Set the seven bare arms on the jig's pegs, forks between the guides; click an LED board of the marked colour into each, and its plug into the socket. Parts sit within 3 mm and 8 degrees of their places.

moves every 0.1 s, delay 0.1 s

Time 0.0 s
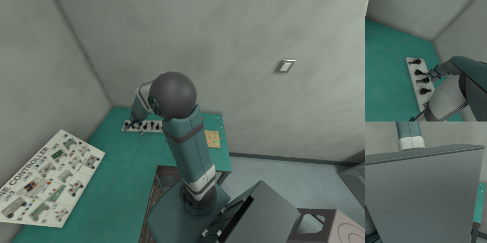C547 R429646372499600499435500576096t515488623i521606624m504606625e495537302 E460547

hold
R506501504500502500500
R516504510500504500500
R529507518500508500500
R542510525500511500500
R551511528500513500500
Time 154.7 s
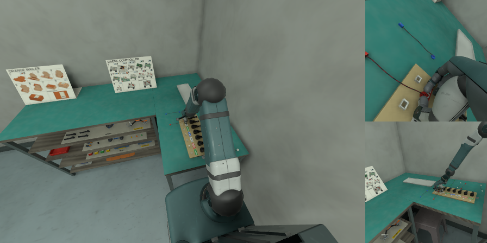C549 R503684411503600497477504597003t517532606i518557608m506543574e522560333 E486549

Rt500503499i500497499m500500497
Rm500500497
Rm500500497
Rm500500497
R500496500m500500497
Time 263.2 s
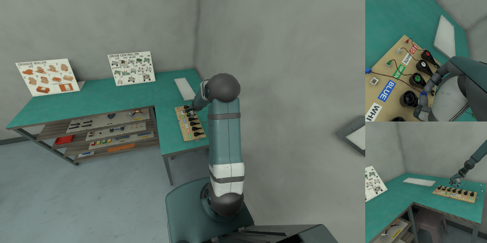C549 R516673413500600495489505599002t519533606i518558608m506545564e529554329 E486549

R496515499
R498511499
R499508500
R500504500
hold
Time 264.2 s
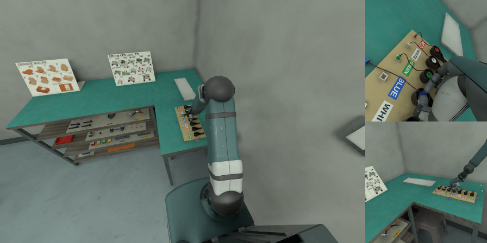C549 R515679413500600495489505599002t518533606i518558608m506545564e528557331 E486549

Rt500495500i499505500
Rt500497500i499506500m500500501
hold
hold
hold
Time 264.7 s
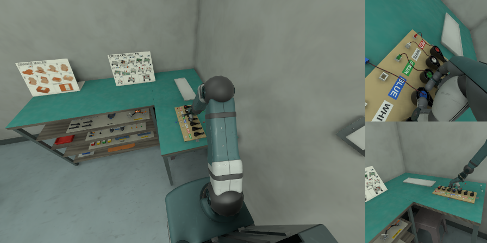C549 R515679413500600495489505599009t518529606i518564607m506545565e528557331 E486549

R500499500
R500498500
R500495500m500499502
R500493500m500499505
R500490499503501501500t499500500m500500506
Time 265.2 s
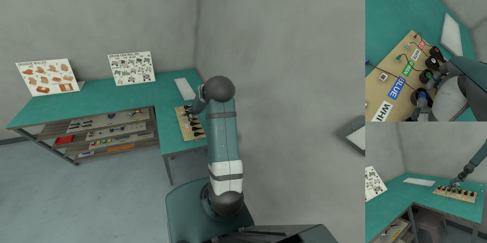C549 R515678413500600496489505599009t518529606i518564607m506544566e528556330 E486549

R500488498508502502500m500500506
R500489497512502503500m500500504
R501492497513503503500m500500502
R501495497513503504500m500500502
R500495497513503504500
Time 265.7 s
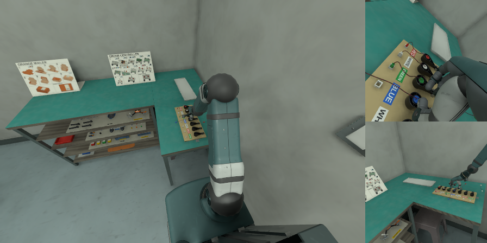C549 R515673412496599513492487599009t518530606i518564607m506544573e529553327 E486549

R500496497513502504500
R500496497514502504500
R500497498510502503500
R500499499505501502500
R500500500
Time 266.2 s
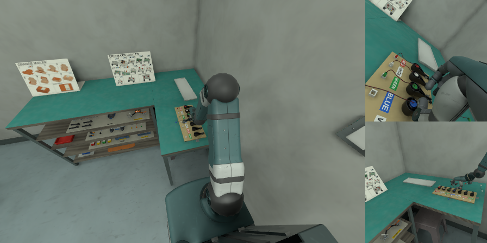C549 R515671412490594532497467594009t518530606i518564607m506543574e529553327 E486549

hold
hold
Rt505503501i500503501m500500502
Rt527516502i498519510m499500516
Rt543533494i500548509m497531546
Rt543549481i506567493m497584542
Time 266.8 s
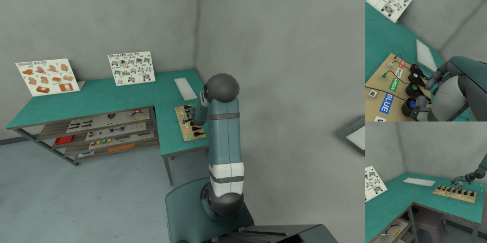C549 R515671412490594534498466594008t525533608i517569611m506543578e529553327 E486549

Rt521555469i507558480m499604512
Rt498545471i509532481
Rt489528480i505508493
Rt491511492i502495505m500510491
Rt496494504i495474520m499479513
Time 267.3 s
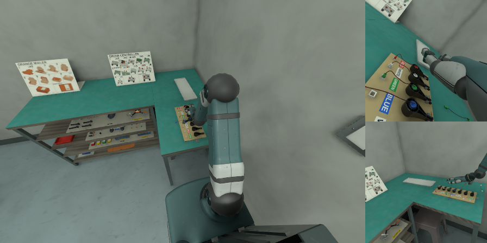C549 R515671412490594534498466594029t562599576i525641600m504647608e529553327 E486549

Rt493477513i491444527m499430516
Rt483463513i493421519m501401484
Rt470455502i497431505m503421455
Rt472463497i500460497m502462456
Rt480476494i501485497m501492479
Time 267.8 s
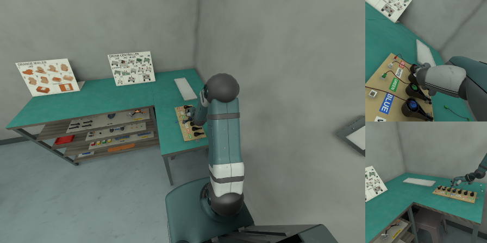C549 R515671412490594534498466594000t537562586i516556627m505547589e529553327 E486549

Rt492491497i501496499
Rt497497497i501496499m500500495
R501504500t498498499i500498499
R501511499t498498499
R501515499t499499499
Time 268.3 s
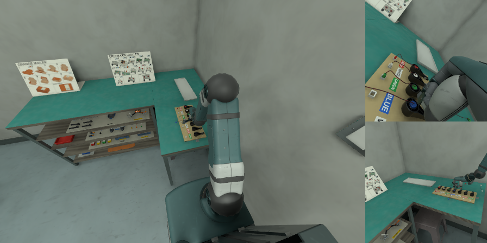C549 R515671412490594534498466594000t523545582i517548625m506544575e529553328 E486549

R501513500t499500499
R500511500t499501499i500502501
R500512499i500502501
R500515500i500502501
R500519500i499502501
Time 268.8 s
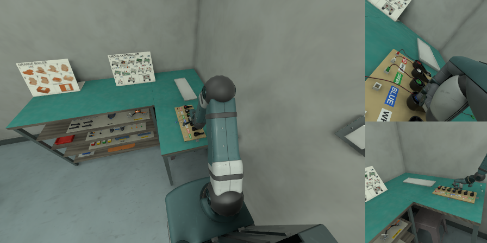C549 R515676413490593535498464593000t521544581i518546624m506544574e528557332 E486549

R500521500i499503501
hold
hold
R500511501i499504501
R500501501495500499500
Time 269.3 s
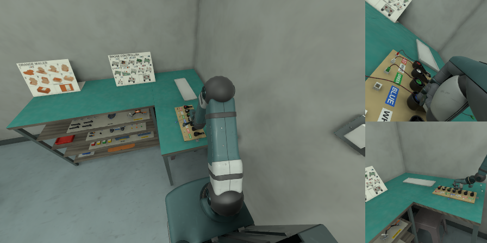C549 R515676413489593536498463593000t521544580i517547624m506544574e528558333 E486549

R499490503491498497500
R496479502487497496500i499504501
R495478501483496495500i499503501
R495484501482496495500i500502501
R497493501489497496500i500501500
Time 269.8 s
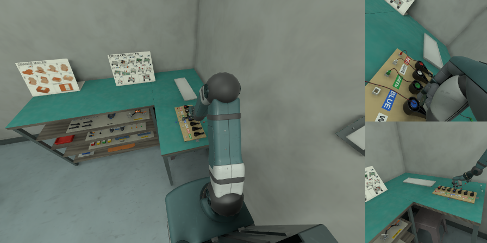C549 R513669412495599515492484598000t521544580i517548625m506544574e528550324 E486549

R499497500i500499500
R500499500499500500500
R500500500
hold
hold
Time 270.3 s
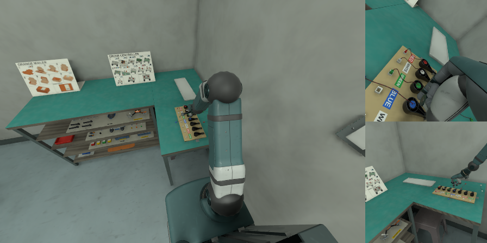C549 R513668411497600508490492599000t521544580i517548625m506544574e528550323 E486549

hold
Rt500500502i500503501
Rt499498518i498517504
Rt497481538i498538504
Rt495458541i498549499
Rt496448525i500541495
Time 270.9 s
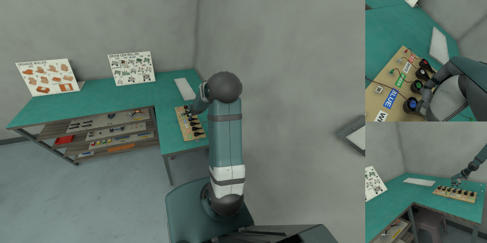C549 R513668411497600508490492599018t518529616i515582629m506544574e528550323 E486549

hold
hold
Rt499491498
Rt499496499i500501500
R499500500t500502501i500497502
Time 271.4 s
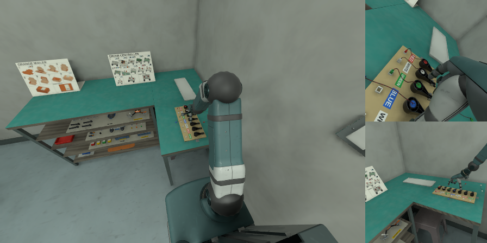C549 R513668411497600508490492599071t515489623i515606623m506544574e528550323 E486549

R490501499499498500500t500515501i500482498
R476502496498495499500t500517498i500482498
R459504492497491499500i500487496
R447506488496489499500t500509492i501488484
R455513490497491500500t501511485i501489486
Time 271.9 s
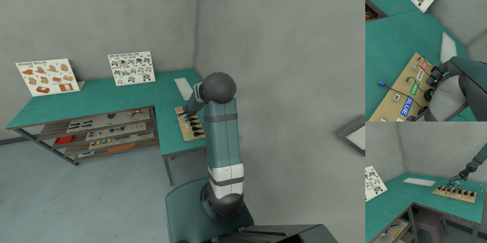C549 R501669409497600505481495598044t515506622i515587621m506544574e525550323 E486549

R474522494498495500500t501511486i501490488
R490520497t501511490i501491497
R496510499t500510496i501488499
Rt501513499i501488500
Ri501495500
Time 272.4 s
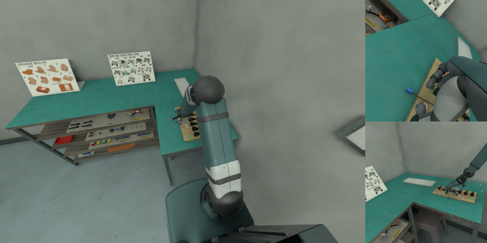C549 R491676406497600502475498597015t517524607i517566608m506544574e519555327 E486549

Ri501496500
Rt500504500i500498500
Rt499494499i500496499
Rt499497498i500496498m500500497
Rt500498500i500499500m500500501
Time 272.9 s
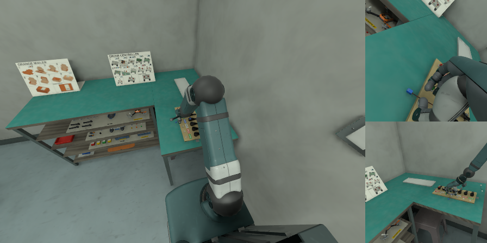C549 R491676406497600502475497597009t517528606i518561608m506544574e519555327 E486549

Rt501503499i500499499m500500499
R498504502500502501500t501504499i500498499m500500497
R495511504499505504500t501500500i500501500m500500501
R493518506499507506500t500501500i500499500m500500501
R492521506499507506500t500501501i500503501
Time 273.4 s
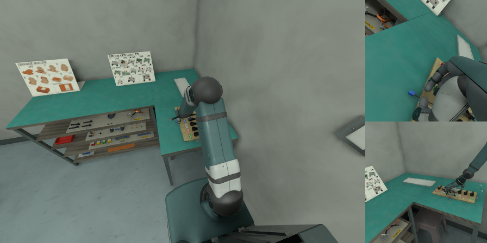C549 R490679407494600501479498598006t518530605i518560607m506543572e518556328 E486549

R494519505499506505500m500500502
R497515502
R499509500m500500501
R500504500
R500501500
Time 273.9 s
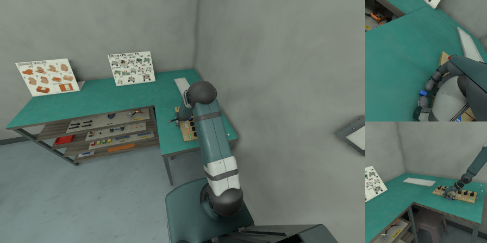C549 R487687409488599501486498599006t518532606i518562608m506543574e516563334 E486549

hold
hold
Rt500505500i500495500
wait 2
Ri501495500
hold
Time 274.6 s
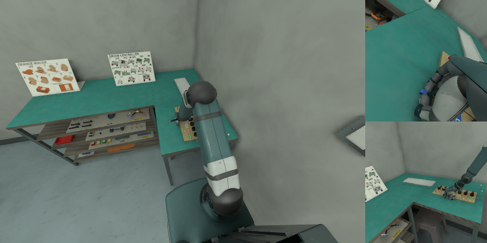C549 R487687409488599501486498599000t518536606i519558608m506543574e516563334 E486549

Rt500496500i500498500
Rt500499499i500499499
Rt500502498i500498498m500500497
Rt501505498i501495497
Rm500500497
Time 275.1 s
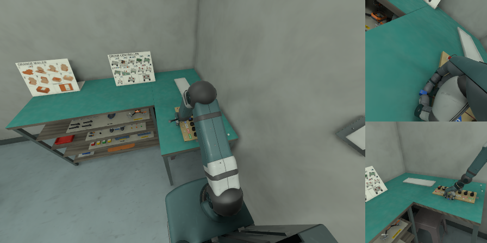C549 R487687409488599500486498599000t518536605i519555607m506543573e516563334 E486549

Rt501504499m500500497
Rm500500497
Rt500505499m500500497
Ri500496499m500500497
Rm500500497
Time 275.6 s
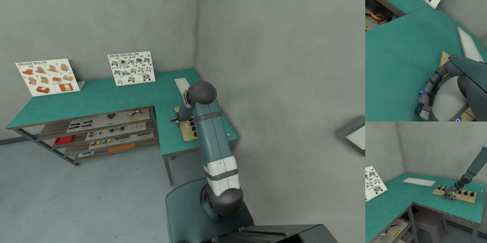C549 R487687409488599501486498599000t518537605i519554607m506544568e516563334 E486549

R500499500
R500493500i501495498m500500497
R500486500501499499500
R505485501502494495500
R511489502504489490500t501505498i501494497m500501499
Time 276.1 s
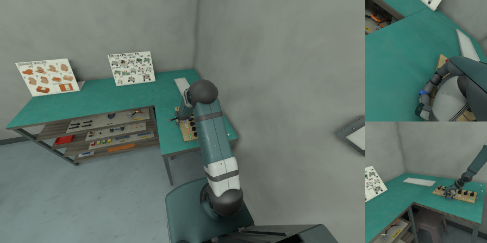C549 R488683409491600502482497598000t518537606i519554608m506544564e517560332 E486549

R517494504506483485500
R521498504507480482500
R523500503507479481500
R521501502507480482500
R515504502505486487500
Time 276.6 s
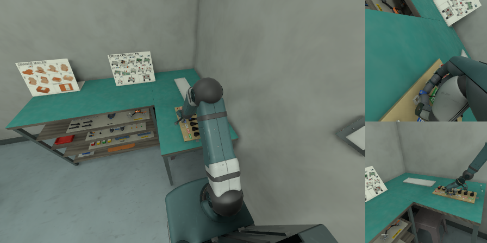C549 R499681411518597516449496586000t518536606i519554608m506544563e520558331 E486549

R508507501502493493500
R504506500
hold
R500500500500500500500
hold
hold
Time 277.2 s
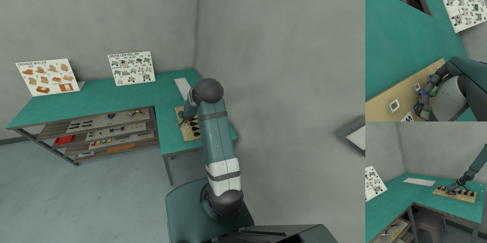C549 R501683412523595519443498582000t518536606i519554608m506545563e520560332 E486549

hold
R499500500
R498501500500501501500
R498500499499502502500
R498499499498503502500
R498499499498503503500
R498500499499503503500
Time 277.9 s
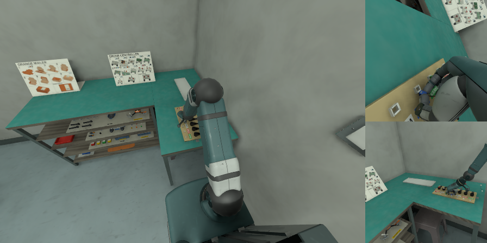C549 R501683411522596517445498584000t518536606i519554608m506545563e520559332 E486549

R498500499499502502500
R497500499499501501500
R497500499
R497500499
R497500499500500501500
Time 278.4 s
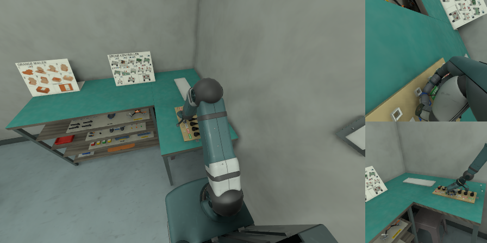C549 R499683411519597514448498585000t517536606i519554608m506545563e519559332 E486549

hold
Rt501506497m500501499
R499500500499501501500t501507497
R500498500498506504500
R502497500496511508500
